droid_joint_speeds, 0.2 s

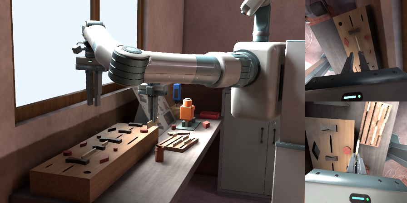R joints 86 10 -87 103 -93 94 -6, 515 52 152, -1 -3 -100, -99 -16 1, 6. L joints 96 70 -77 107 97 -106 -46, 521 461 288, 0 0 -100, 100 10 0, 21. Torso joints 688. Base. Camera -374 1514 528, 51 -84 -17, -85 -52 2

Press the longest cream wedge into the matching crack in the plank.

[0.02, -0.52, -0.01, -0.57, 0.00, -0.01, -0.20, 1.00, 0.00, 0.00, 0.00, 0.00, 0.00, 0.00, 0.01, 0.84, 0.000, 0.000, 0.000, 0.00]
